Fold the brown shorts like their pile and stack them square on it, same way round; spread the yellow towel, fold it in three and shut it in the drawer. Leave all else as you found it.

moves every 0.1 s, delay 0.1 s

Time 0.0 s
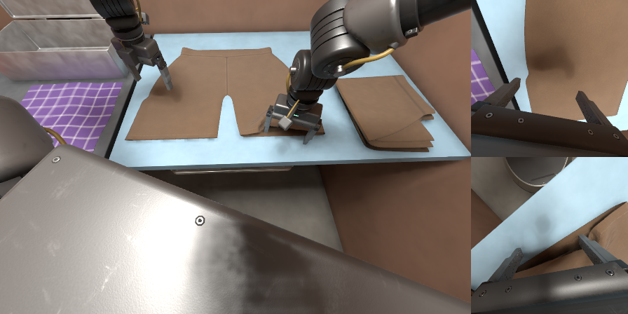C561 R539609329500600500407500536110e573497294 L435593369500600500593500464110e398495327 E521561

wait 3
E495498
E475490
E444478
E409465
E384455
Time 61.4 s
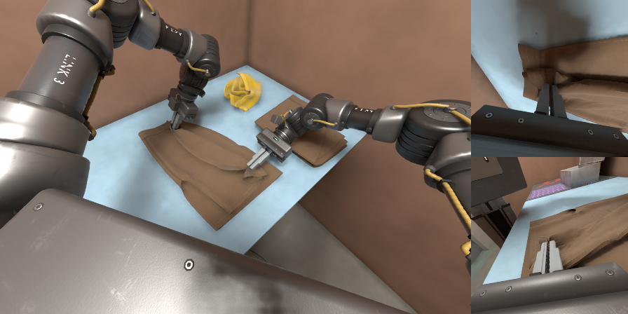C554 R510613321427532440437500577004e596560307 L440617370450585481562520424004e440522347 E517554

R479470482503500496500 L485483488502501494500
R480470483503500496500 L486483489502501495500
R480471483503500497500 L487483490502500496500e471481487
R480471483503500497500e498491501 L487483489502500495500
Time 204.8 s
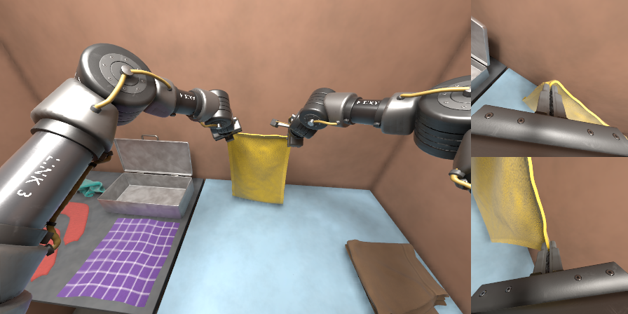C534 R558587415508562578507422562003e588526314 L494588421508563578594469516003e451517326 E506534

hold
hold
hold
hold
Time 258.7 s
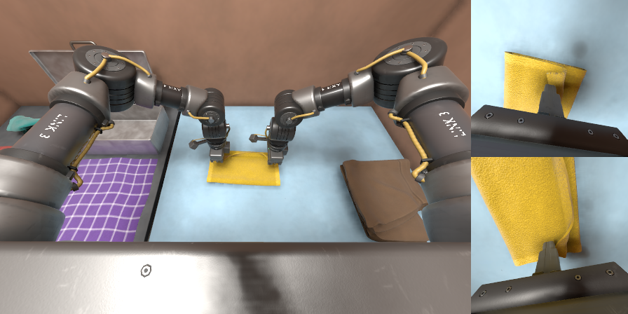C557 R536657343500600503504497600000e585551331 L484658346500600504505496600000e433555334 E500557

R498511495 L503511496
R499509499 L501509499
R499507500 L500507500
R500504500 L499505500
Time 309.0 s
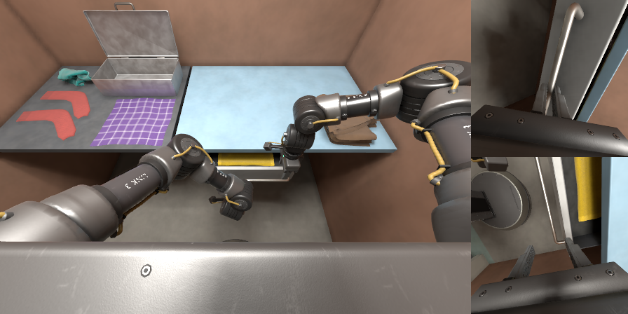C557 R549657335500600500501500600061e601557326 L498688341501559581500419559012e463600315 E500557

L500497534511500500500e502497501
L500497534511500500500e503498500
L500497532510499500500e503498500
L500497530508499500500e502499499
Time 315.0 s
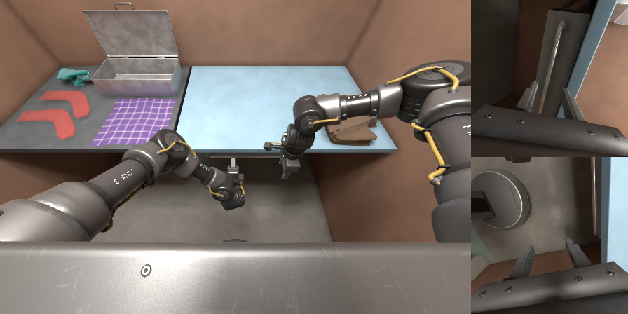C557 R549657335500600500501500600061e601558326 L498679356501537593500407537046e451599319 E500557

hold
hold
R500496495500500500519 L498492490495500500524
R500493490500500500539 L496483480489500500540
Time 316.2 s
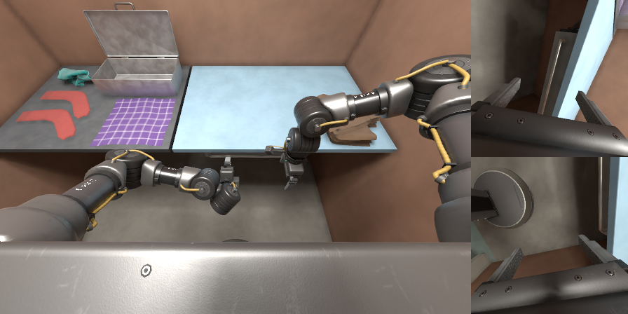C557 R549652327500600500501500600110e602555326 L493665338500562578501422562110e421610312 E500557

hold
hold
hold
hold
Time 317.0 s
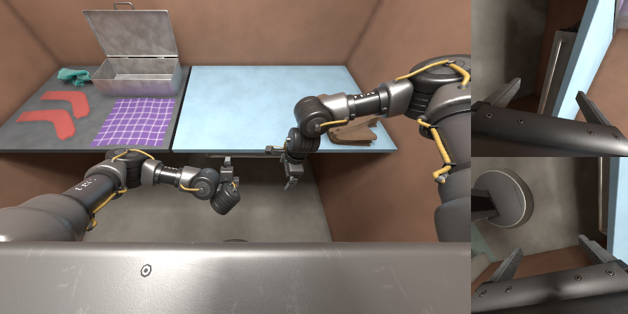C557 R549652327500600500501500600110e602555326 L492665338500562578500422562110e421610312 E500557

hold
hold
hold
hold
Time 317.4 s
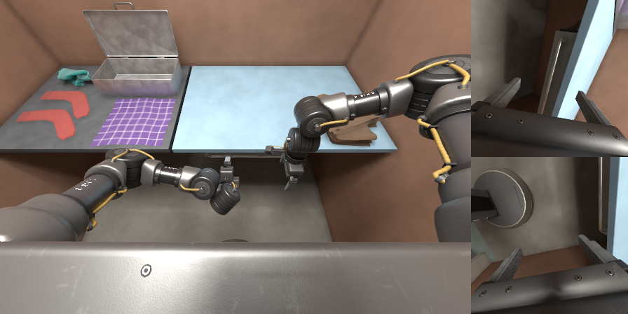C557 R549652327500600500501500600110e602555326 L492665338501562578500422562110e421610312 E500557

hold
hold
hold
hold
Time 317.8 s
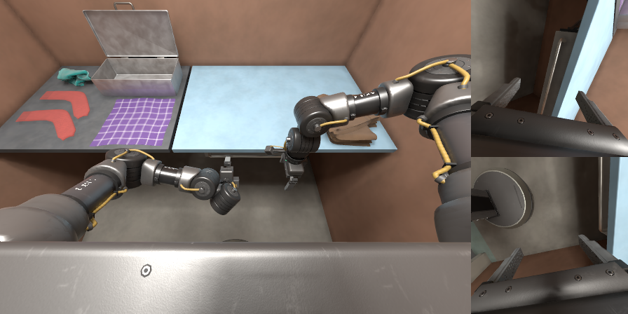C557 R549652327500600500501500600110e602555326 L492665338500562578500422562110e421610312 E500557

done
